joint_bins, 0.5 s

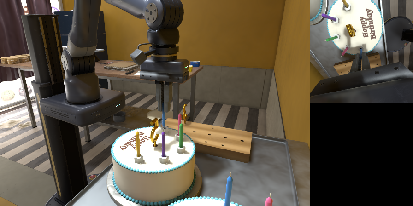R joints 16 40 69 0 71 -113, 561 -142 177, 0 -1 -100, -99 -13 0, 7. Torso joints 526. Base. Camera 825 -585 378, -52 78 -35, 84 54 -2

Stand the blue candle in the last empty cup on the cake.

128 132 132 128 120 128 10 128 128 128 128
